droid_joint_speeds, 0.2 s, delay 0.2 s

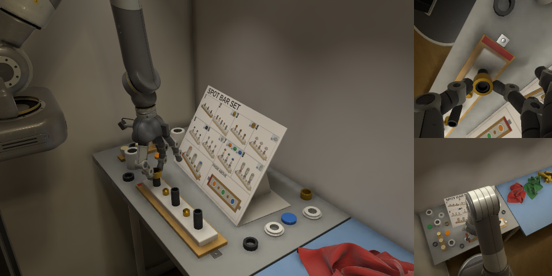R joints -2 34 -2 141 -38 5 1, 394 -14 90, 3 -6 -100, 81 58 -1, 30, tips 0 -28 175, 30 95 176, 0 25 178, -30 94 176. Torso joints 869. Camera 76 -922 664, 43 78 -45, 87 -49 -2

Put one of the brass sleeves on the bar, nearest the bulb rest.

[-0.06, 0.08, -0.07, -0.02, 0.02, -0.08, 0.04, 0.90, 0.000, 0.000, 0.000, 0.000, 0.000, 0.000, 0.000, 0.000, 0.000, 0.000, 0.000, 0.000, 0.000]
